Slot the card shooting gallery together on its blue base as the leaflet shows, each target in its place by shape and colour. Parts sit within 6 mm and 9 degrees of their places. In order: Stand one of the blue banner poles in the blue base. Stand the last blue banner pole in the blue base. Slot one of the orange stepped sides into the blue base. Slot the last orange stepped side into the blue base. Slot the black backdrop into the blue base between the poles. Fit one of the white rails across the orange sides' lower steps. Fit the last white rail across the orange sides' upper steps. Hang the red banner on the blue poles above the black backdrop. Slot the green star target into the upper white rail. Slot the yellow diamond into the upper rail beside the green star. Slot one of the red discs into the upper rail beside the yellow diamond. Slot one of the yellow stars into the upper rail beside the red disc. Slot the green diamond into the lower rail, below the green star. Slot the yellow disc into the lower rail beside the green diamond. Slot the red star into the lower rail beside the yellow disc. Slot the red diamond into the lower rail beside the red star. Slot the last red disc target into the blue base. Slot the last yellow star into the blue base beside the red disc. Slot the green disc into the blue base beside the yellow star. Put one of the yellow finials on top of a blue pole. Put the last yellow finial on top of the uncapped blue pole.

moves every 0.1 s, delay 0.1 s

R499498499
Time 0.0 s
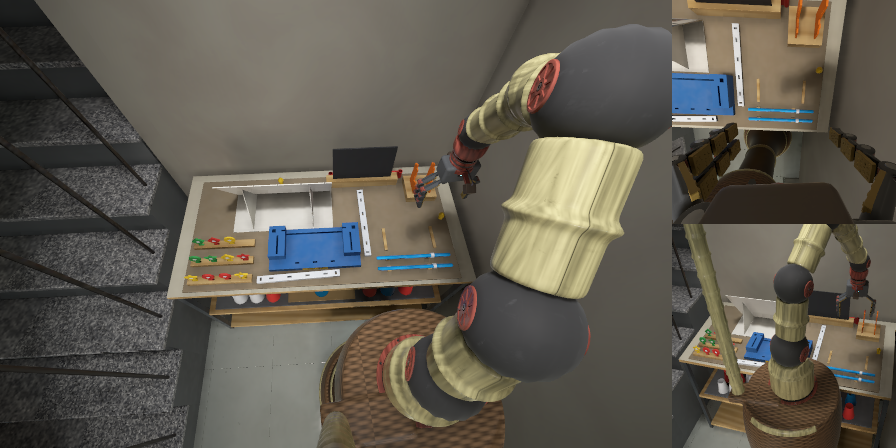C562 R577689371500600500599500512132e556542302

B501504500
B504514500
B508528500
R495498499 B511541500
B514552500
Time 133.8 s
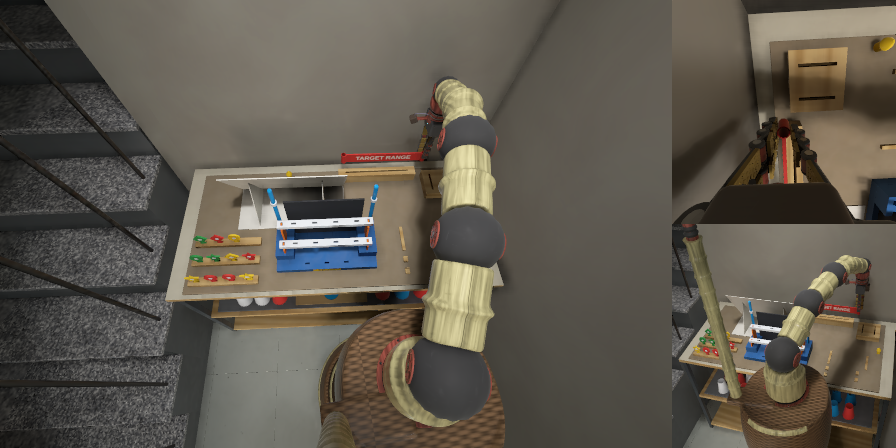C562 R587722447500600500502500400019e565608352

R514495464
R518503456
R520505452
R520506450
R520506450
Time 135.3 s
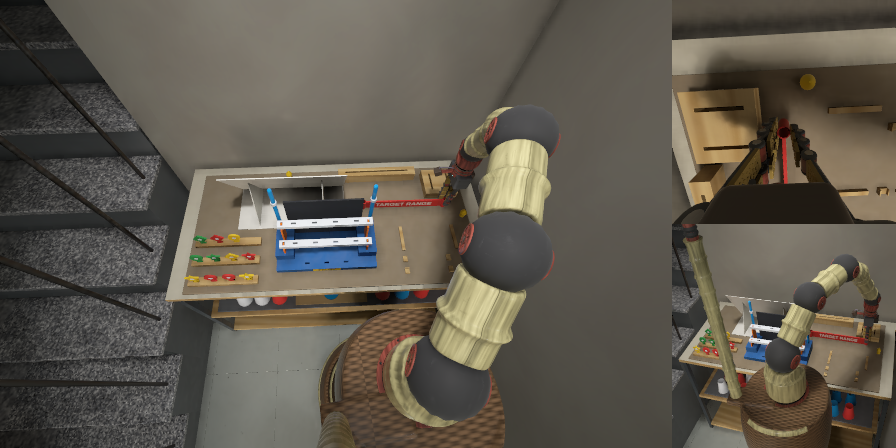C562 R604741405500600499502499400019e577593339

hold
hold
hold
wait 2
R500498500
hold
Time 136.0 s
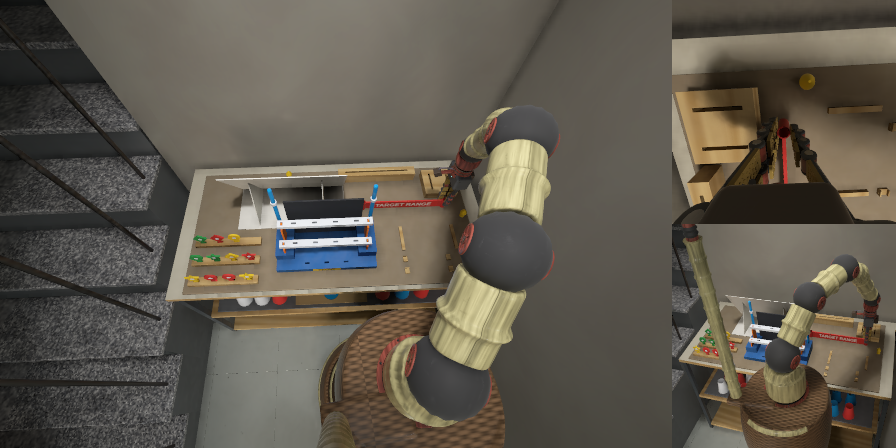C562 R604741405500600499502499400019e577593339

R499498500
hold
R499498499
hold
R500499499
R499501499
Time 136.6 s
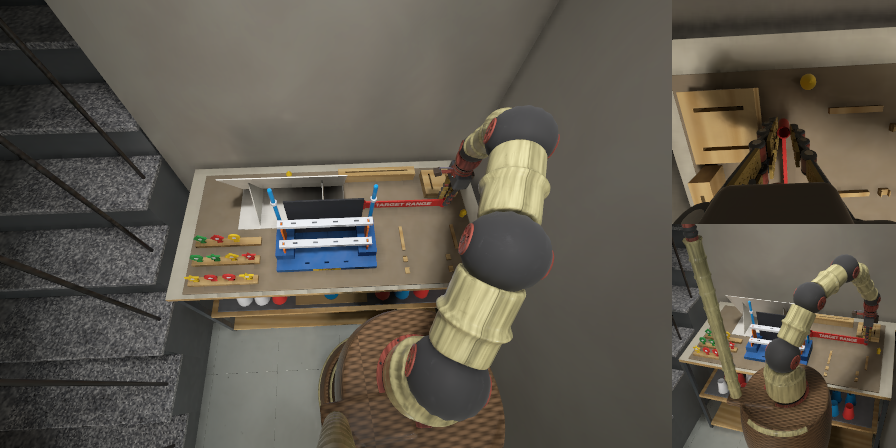C562 R604741405500600499502499400019e577593339

R499504499
R499505499
R499505498
R500504498
R500504498
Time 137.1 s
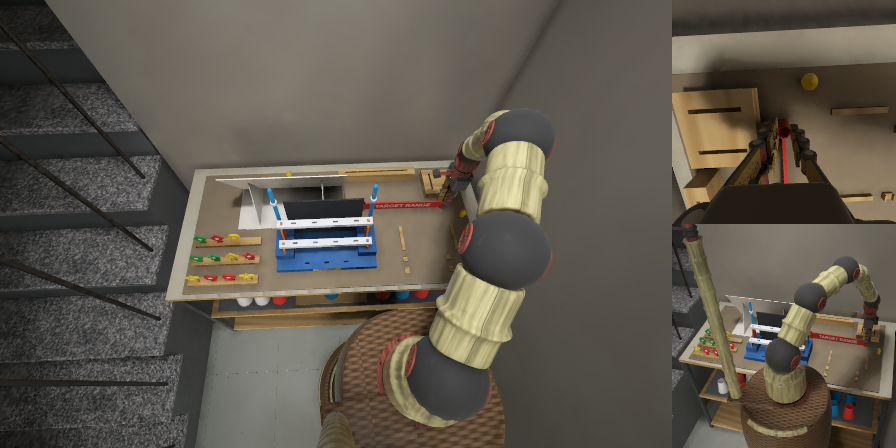C562 R604744405500600499502499400019e578595340

R500498499
hold
hold
hold
hold
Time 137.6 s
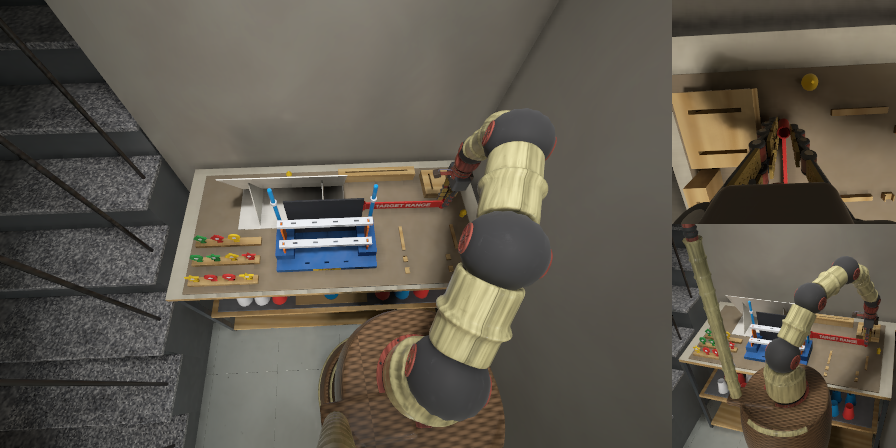C562 R604744405500600499502499400019e578595340

hold
R499498499500500500510
hold
hold
hold
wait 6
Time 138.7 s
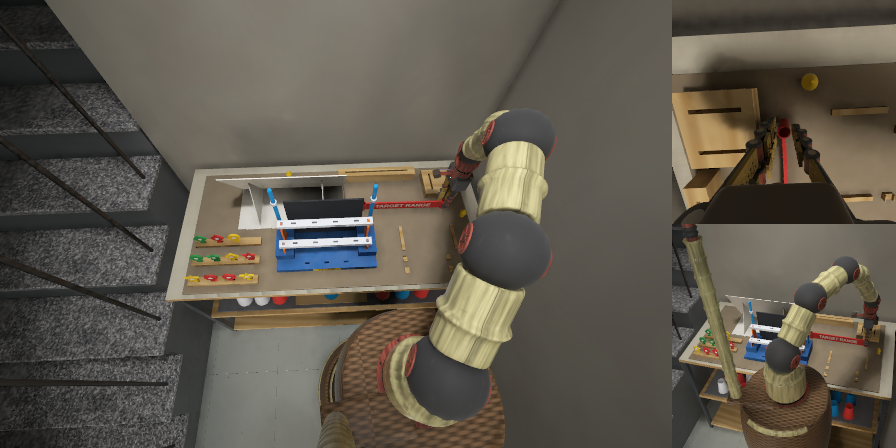C562 R604744405500600499502499400029e577595340

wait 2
R500492498
R499486498501500500492
R499475499
R497468498500500500500
R492465499
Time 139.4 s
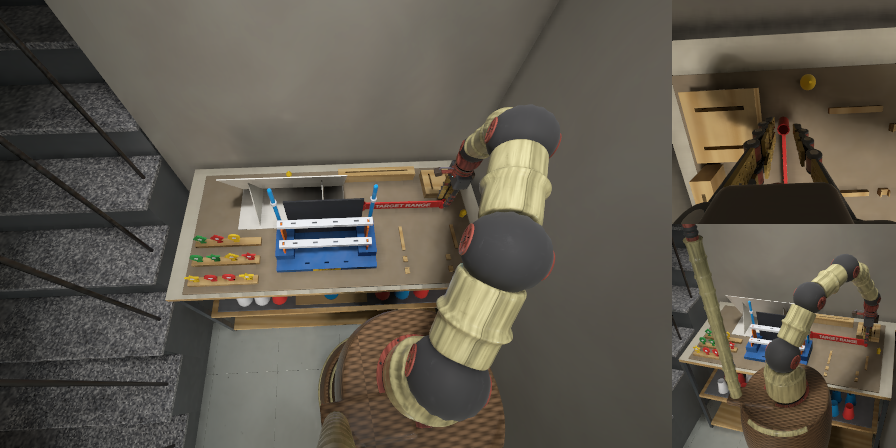C562 R604738405500600500502500400029e576589337

R483470498
R470479498
R459486499
R450491498
R447492497
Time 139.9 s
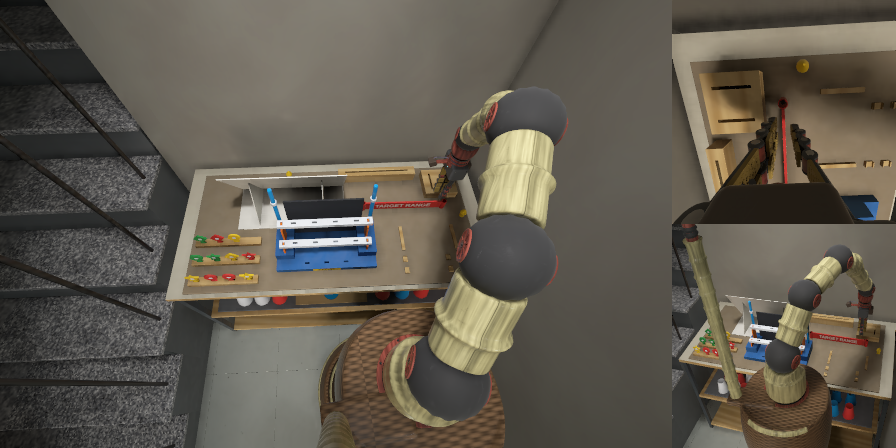C562 R591727405500600500502500400021e567580335

R446492497
R446492497
R446492497500501501500
R446492497
R448492497
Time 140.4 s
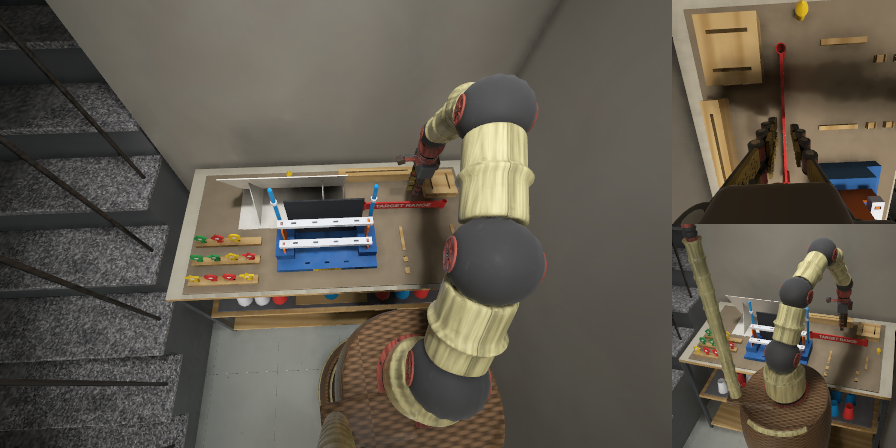C562 R565723405501600500501500400021e552575334

R451493498
R459499498
R468505498
R480514498
R489519499
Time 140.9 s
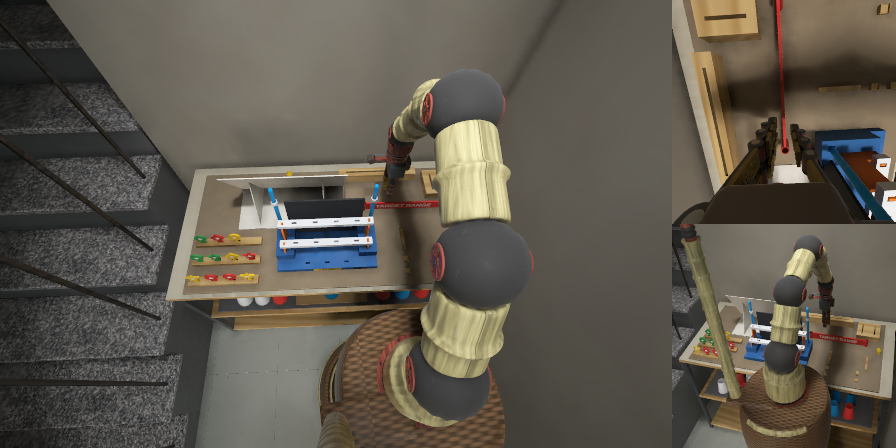C562 R544724404501600500501500400021e542575335

R496519499
R499512500
R501505499
hold
hold
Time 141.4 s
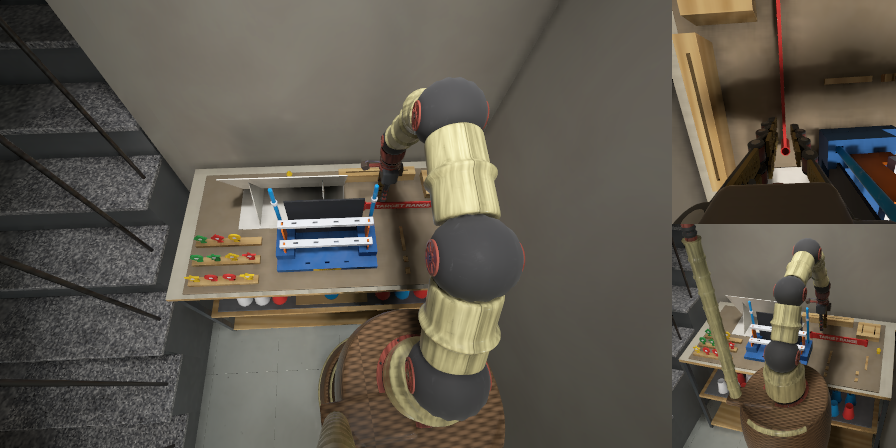C562 R542731404500600500501500400021e542579337

hold
hold
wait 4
R502503499
R502508499
R503516499
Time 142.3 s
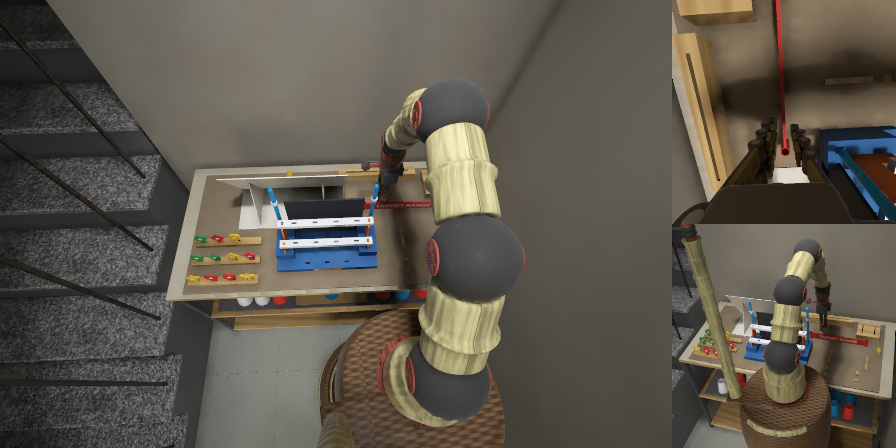C562 R543732404500600500501500400021e542580338

R502521500
R502524499
R501521500501500500479
R500515499
R500509499
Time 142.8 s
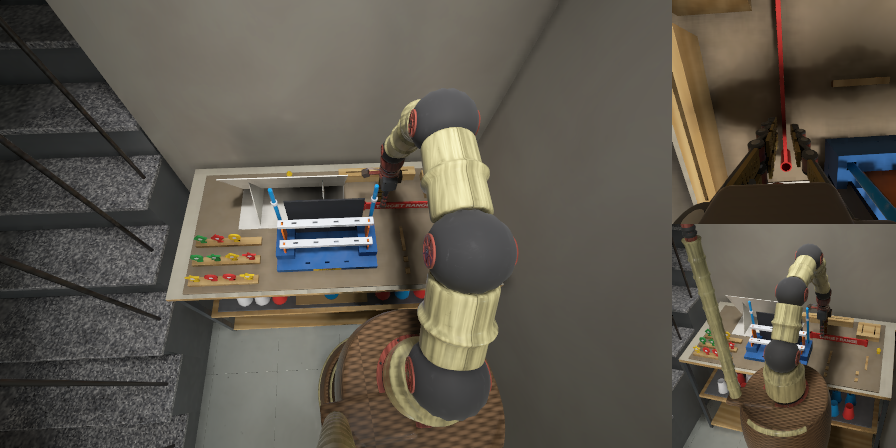C562 R543743404500600500501500400021e542588342

R500503499
hold
hold
hold
hold
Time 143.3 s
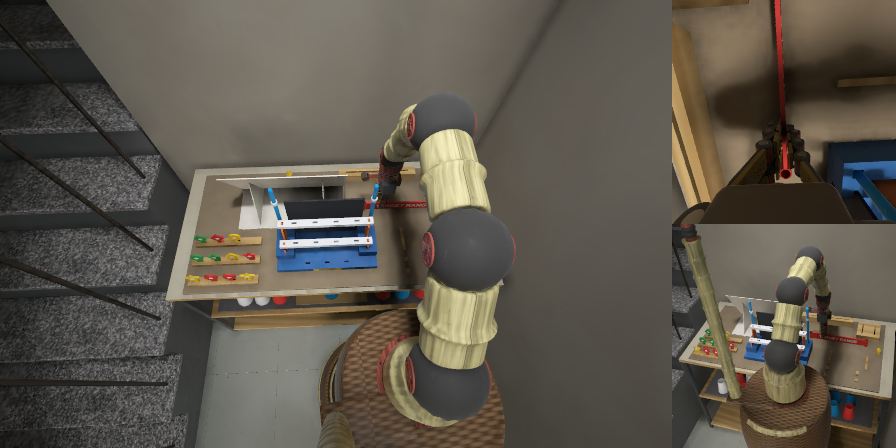C562 R543745404500600500501500400006e542589342

hold
hold
R500492499
R500484499
R500469499
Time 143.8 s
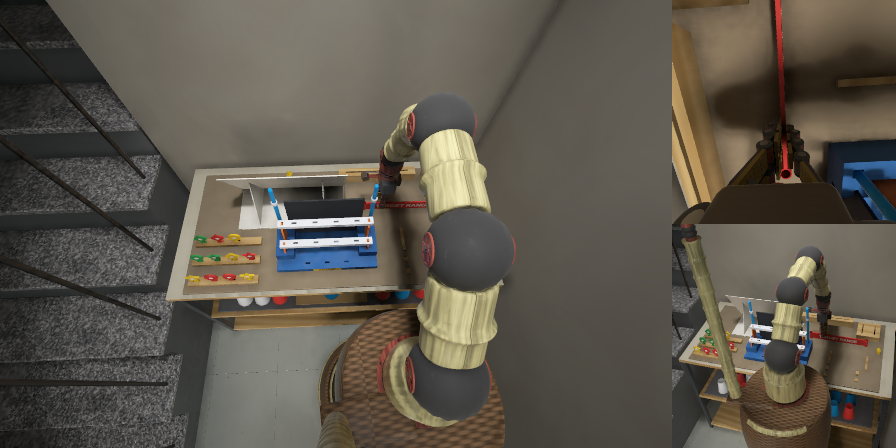C562 R543743404500600500501500400005e542587341

R501458498
R501446499
R500442499
R500439499
R500440498
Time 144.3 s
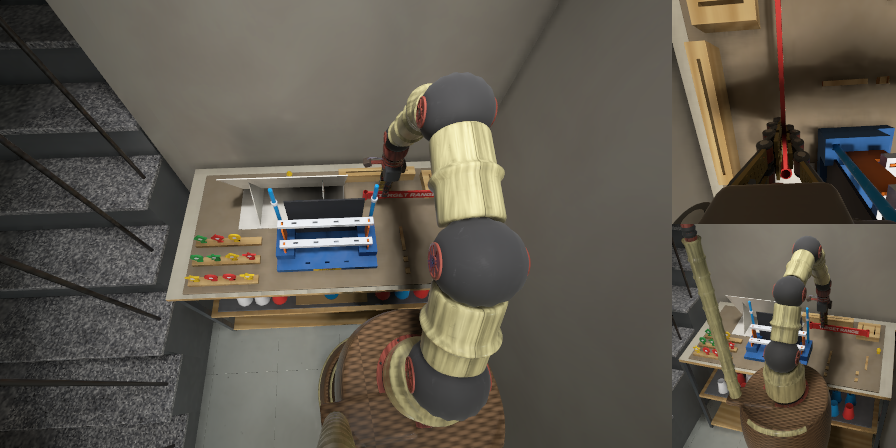C562 R543720405500600501501501400005e542570332

R501439499
R501439498
R500439498
R498439498
R492442495
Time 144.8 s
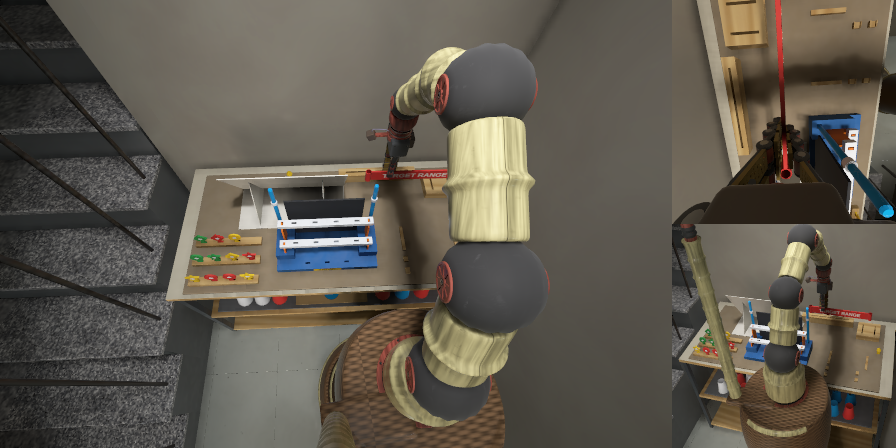C562 R543691404500600501501501400005e542554319

R484445493
R471455488
R460465484
R452477480
R448483479499500500500
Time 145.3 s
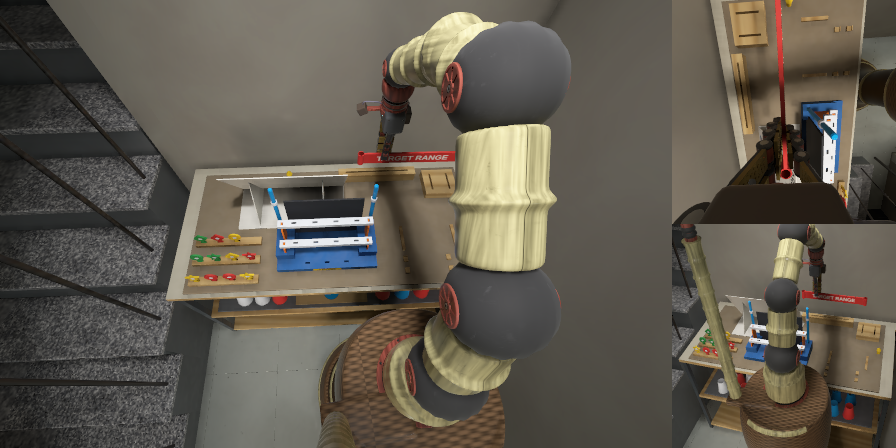C562 R530668400500600501501501400005e535544307

R446488478
R446489478
R447489478
R447488478500499501500
R447488478
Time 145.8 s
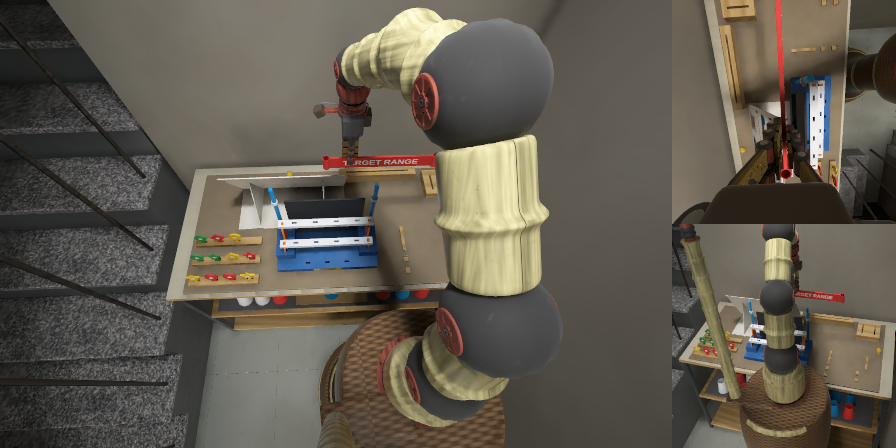C562 R503662390501600500501500400005e526540300

R447489478
R448489479
R449490480
R456493482
R465499485
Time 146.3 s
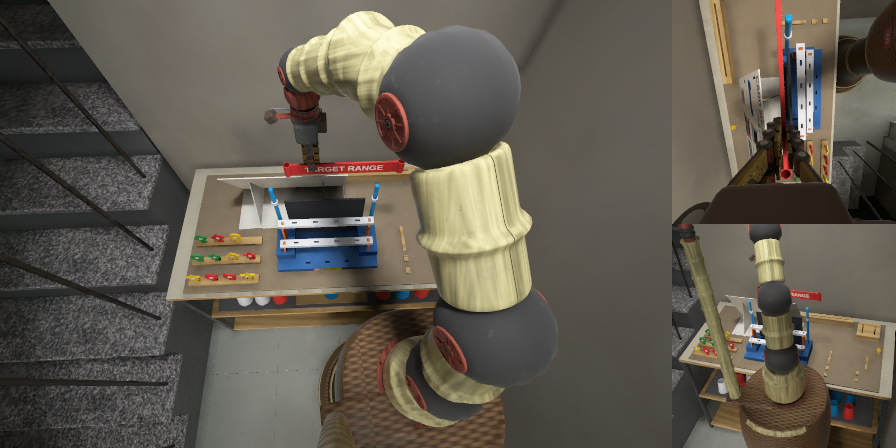C562 R476658381501600500502500400005e517540296

R478510490
R487519494
R496520497
R499514498
R501505499
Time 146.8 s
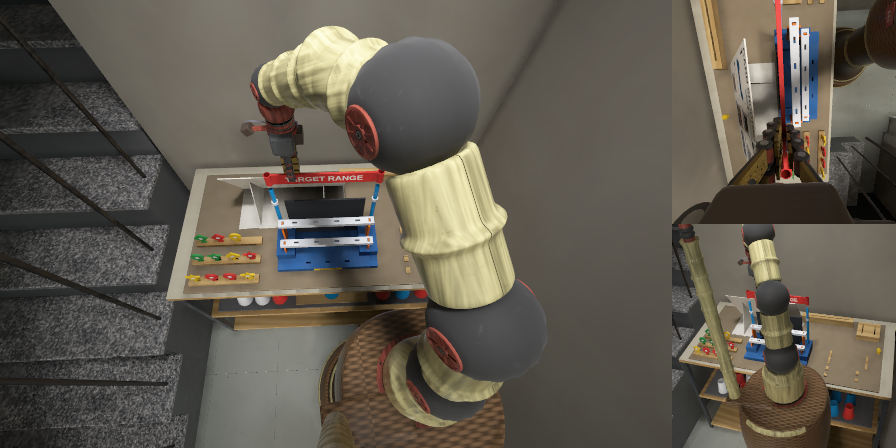C562 R467665377501600500502500400005e514542298

hold
hold
hold
hold
hold
hold
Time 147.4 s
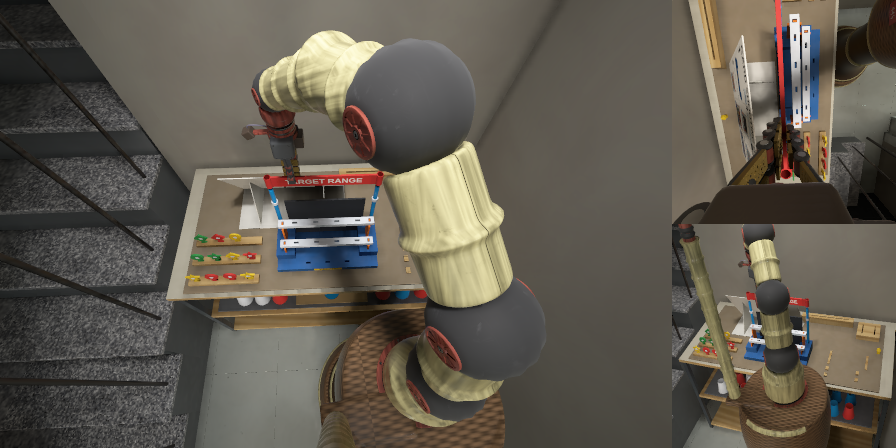C562 R467666377500600500502500400005e513543298

R502498499
R503498498
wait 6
R501498499
hold
hold
R501501499500499500500
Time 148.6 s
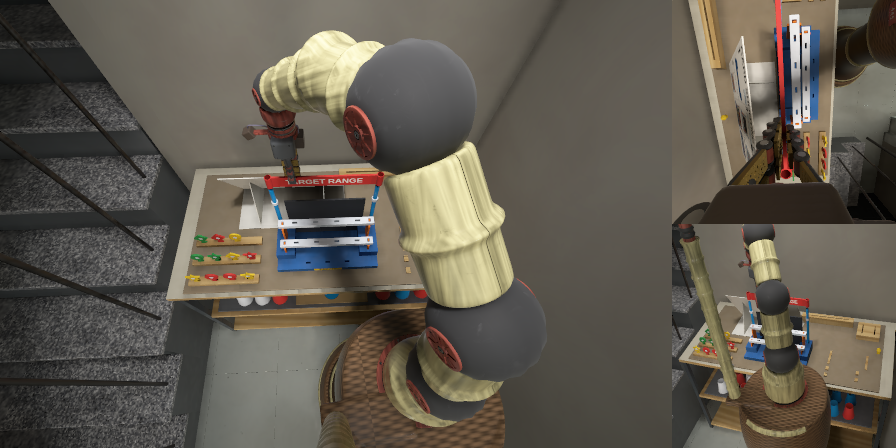C562 R467666377500600500502500400005e513542298

R501503499
R501504499
R501504499
R501504499
R501504499
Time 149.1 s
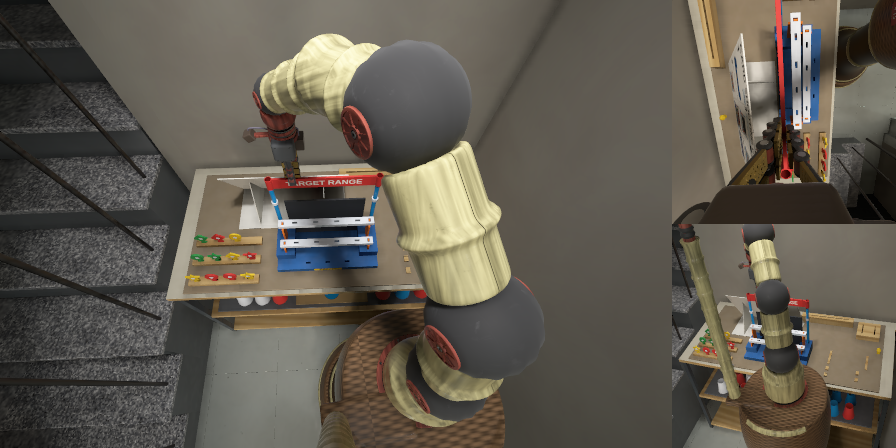C562 R467669377500600500503500400005e513543299

R501504499
R502505499
R502505499
R502504499
R501504499
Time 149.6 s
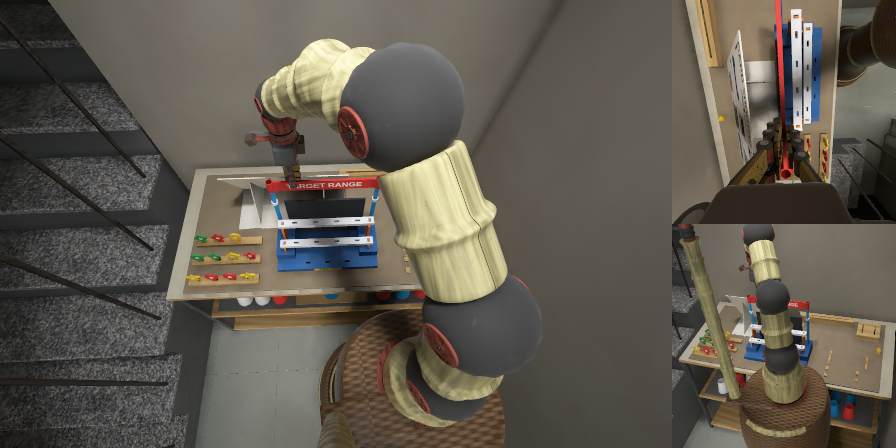C562 R467672377500600500503500400005e512545300

R501504499
R501504499
R501504499
R501504499
R502504499
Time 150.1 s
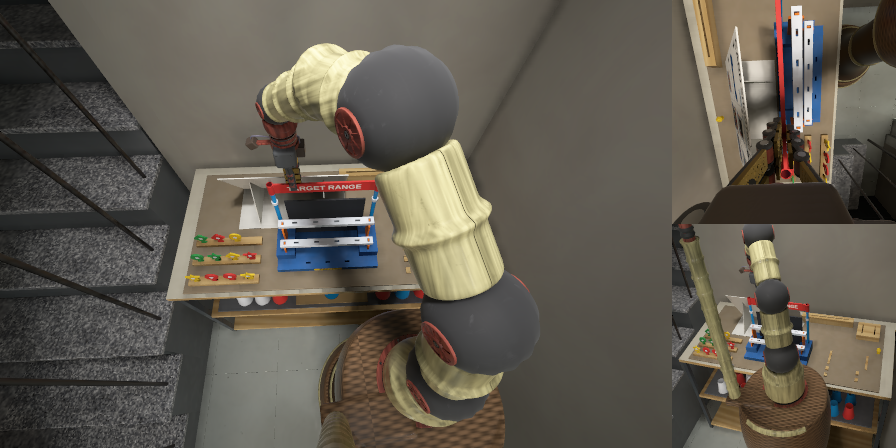C562 R467675377500600500503500400005e511546301

R502504499
R502505498
R501505498
R501504499
R501504499
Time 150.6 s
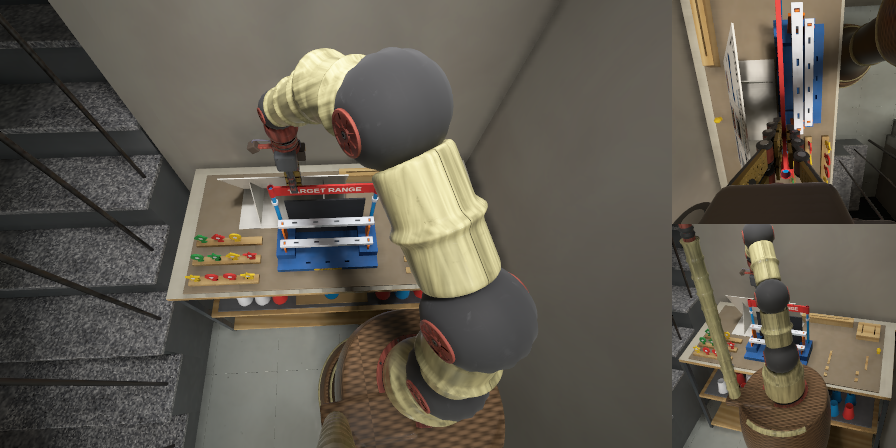C562 R467678377500600500503500400005e511547302

R501504499
R501505499
R501504499
R502504499
R502504499
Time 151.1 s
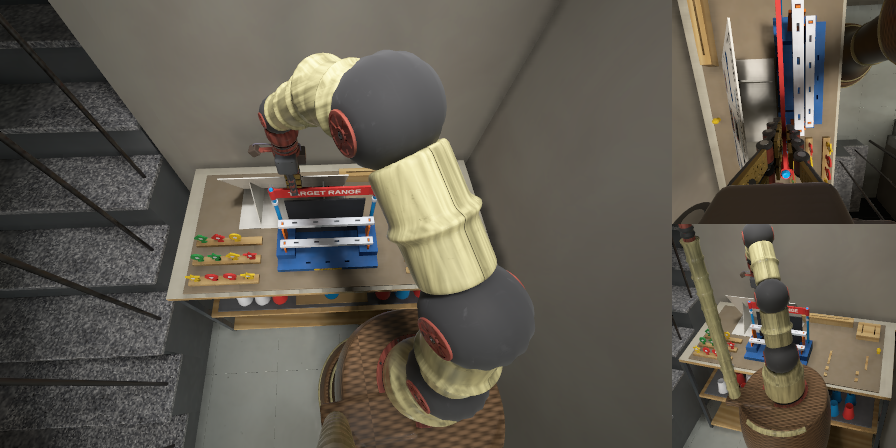C562 R467681377500600500503500400005e510548304

R502504499
R501504499
R501504499
R501505499
R501504499
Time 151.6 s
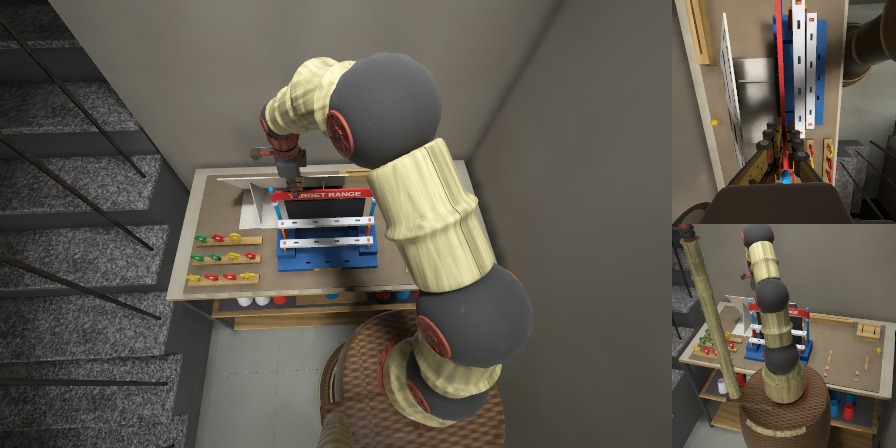C562 R467684377500600500503500400005e509549305

R501504499
R501504499
R501504499
R502498499
hold
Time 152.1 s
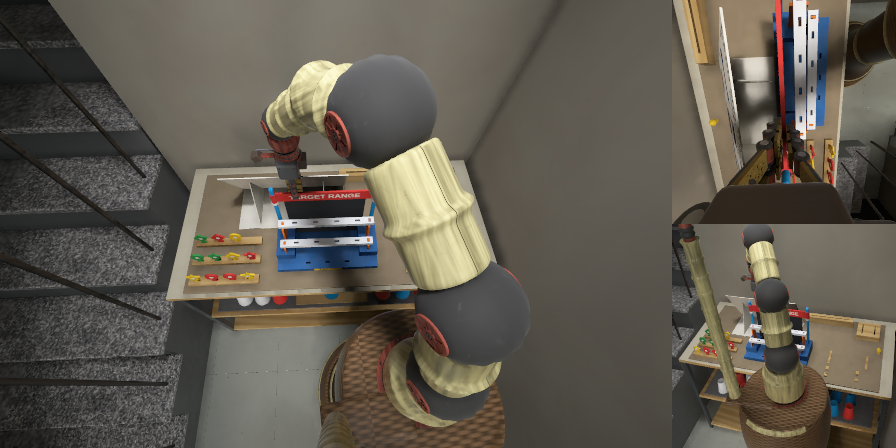C562 R467686377500600500503500400005e509550306

hold
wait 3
R501498499500500500512
hold
hold
hold
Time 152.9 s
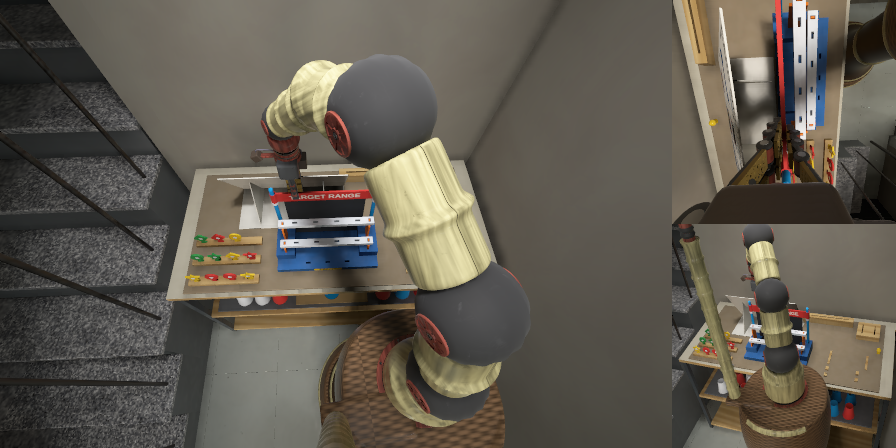C562 R467686377500600500503500400005e509550306

hold
hold
hold
hold
R501494499
R501489499
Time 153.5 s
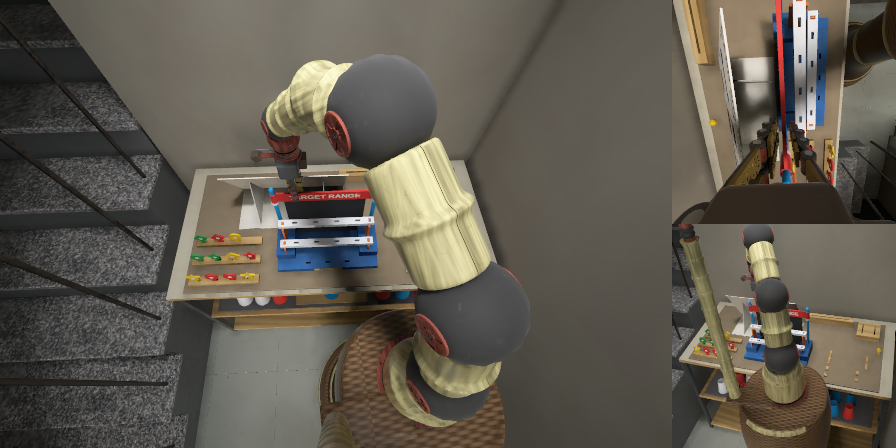C562 R467686377500600500503500400018e509550305

R500480499
R499473498
R496467498
R493465498
R491468499
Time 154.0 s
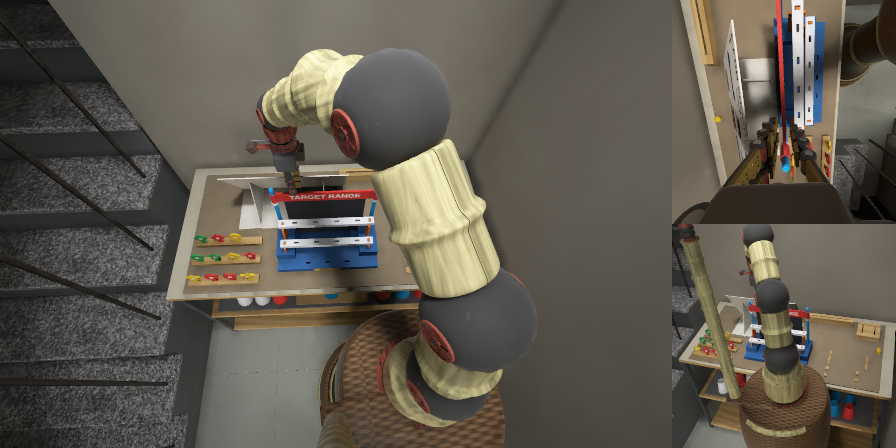C562 R465674377500600500503500400018e511545301

R492473500
R495482499
R498488499
hold
hold
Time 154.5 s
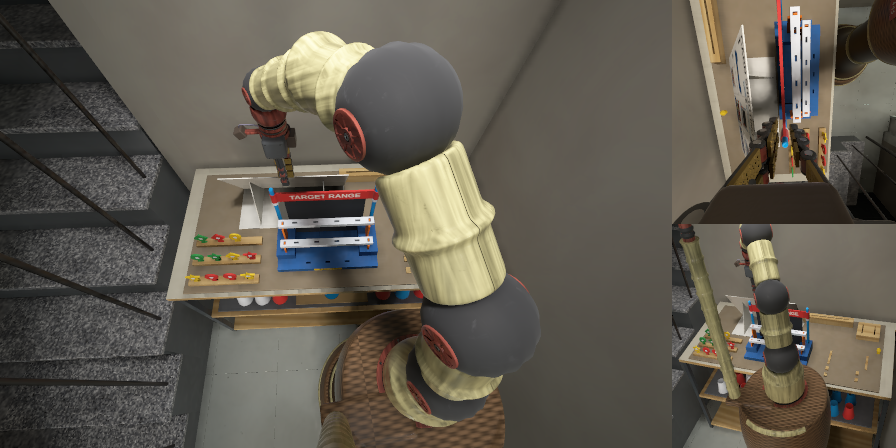C562 R462665377500600500503500400018e511543299

R501498498
hold
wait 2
B500501500
B501507500
B502519500
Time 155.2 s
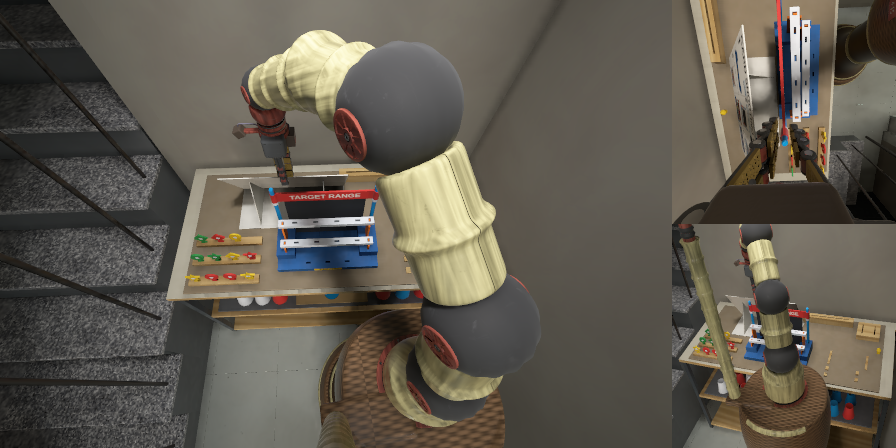C562 R462664377500600500503500400018e510543298

B503532499
B504544499
B505553499
B505557500
B505557500
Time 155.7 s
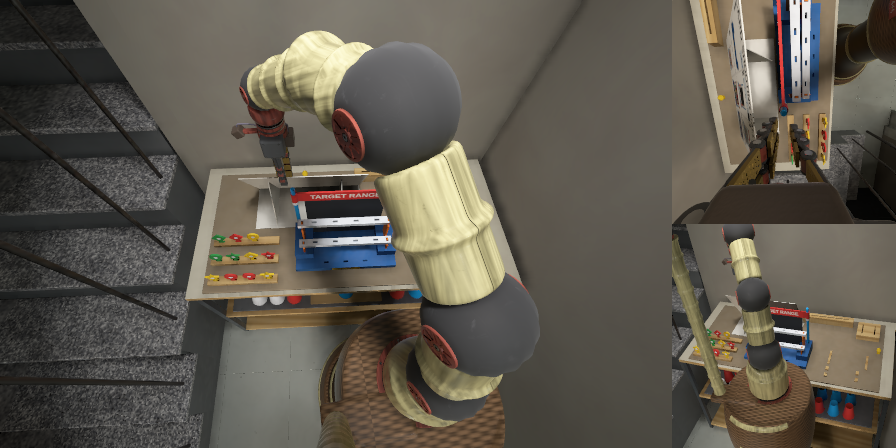C562 R461665377500600500503500400018e511543299

B505553500
B505546499
B503534499
B502520500
hold
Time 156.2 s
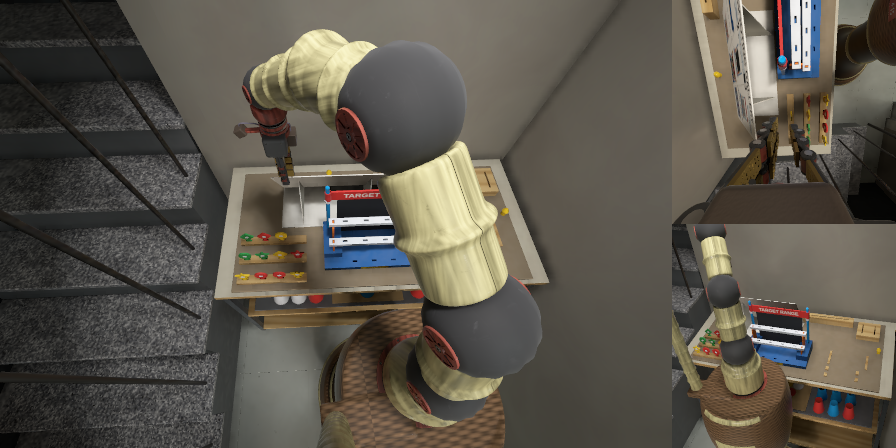C562 R464665377501600500503500400018e514543298

hold
hold
hold
hold
hold
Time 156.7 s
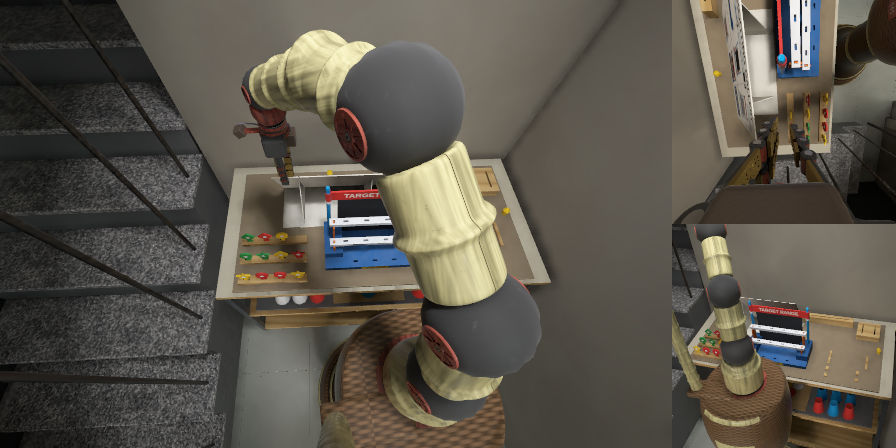C562 R462665377500600500503500400018e511543299

hold
hold
R502492499
R500488498500498500500
R498485497500493500500
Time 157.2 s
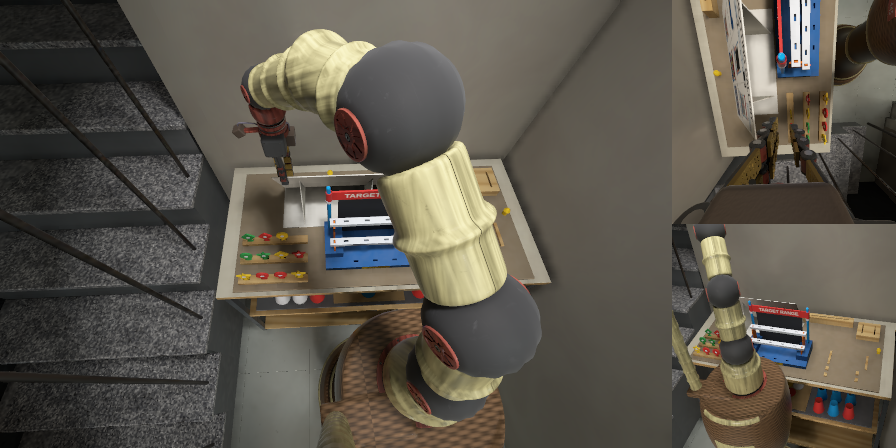C562 R462662377500600500504500400018e511542298

R497489495500487500500
R495498493500480500500
R494509492500475500500
R494515491500473500500
R493517491500472500500
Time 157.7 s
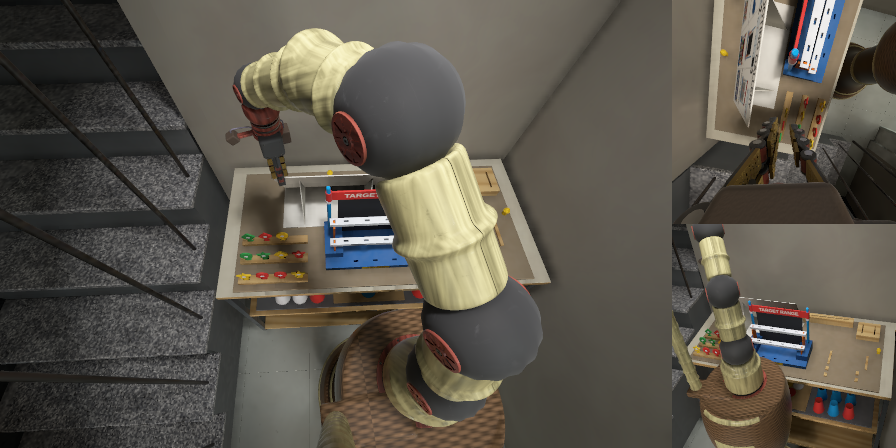C562 R459664374501600500538500407018e510543297

R493517490500472500500
R493517491500471500500
R493516491500471501500
R493516491500472501500
R493516490500472500500
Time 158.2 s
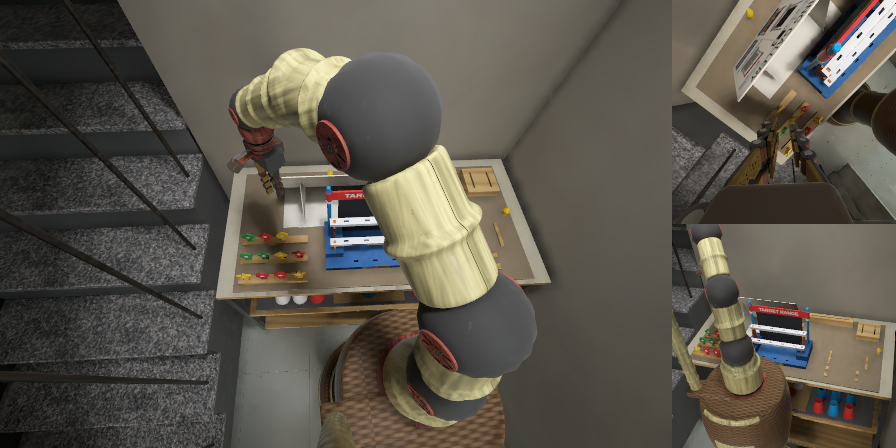C562 R454673370500600500578500437018e507545298

R492516491500472500500
R492516491500471500500
R493517491500472501500
R493516491500472501500
R493516490500472500500
